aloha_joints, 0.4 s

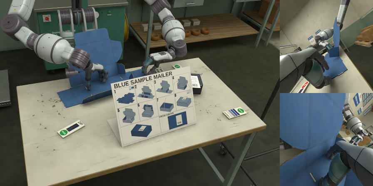R joints 60 30 -60 82 89 -80 -85, 627 -50 23, 6 4 -100, -53 85 1, 86, tips 21 5 154, 30 111 154, 6 111 154. L joints 32 46 -27 80 121 -67 -91, 610 278 33, 10 -52 -85, -15 83 -53, 25, tips 21 -34 153, 30 -80 155, 6 -80 154. Torso joints 533. Base. Camera 1907 -371 1019, -71 33 -62, 37 93 8
[0.558, 0.810, -0.464, 1.400, 2.105, -1.176, -1.590, 0.21, 0.021, -0.034, 0.153, 0.030, -0.080, 0.155, 0.006, -0.080, 0.154, 1.050, 0.518, -1.039, 1.430, 1.553, -1.393, -1.485, 0.72, 0.021, 0.005, 0.154, 0.030, 0.111, 0.154, 0.006, 0.111, 0.154, 0.533, 0.000, 0.000, 0.000]

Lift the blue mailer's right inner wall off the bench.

[0.547, 0.761, -0.420, 1.350, 2.177, -1.222, -1.654, 0.26, 0.022, -0.030, 0.154, 0.030, -0.080, 0.155, 0.006, -0.081, 0.154, 1.040, 0.511, -1.041, 1.403, 1.554, -1.385, -1.517, 0.76, 0.021, 0.003, 0.154, 0.032, 0.118, 0.155, 0.006, 0.110, 0.154, 0.531, 0.000, 0.000, 0.000]
